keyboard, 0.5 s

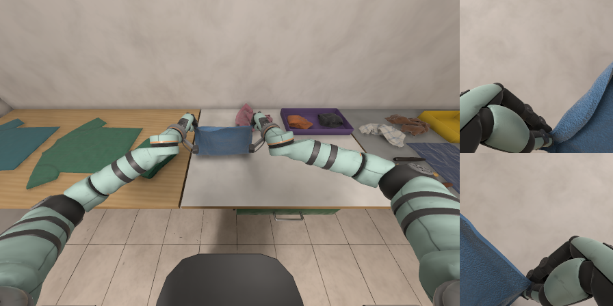R 96 396 498, -14 77 62, -18 -64 75, 0, tips 11 35 104, 18 39 105, 4 40 105. L -141 396 493, 12 77 63, -15 64 -75, 0, tips 13 -32 105, 18 -41 105, 4 -43 106. Base. Head 0 45. Camera 1433, 0 75 66, 100 0 0

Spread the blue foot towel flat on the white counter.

R> f41 s44 k3 q1 l1 L> d1 f40 s43 k3 e2 j1
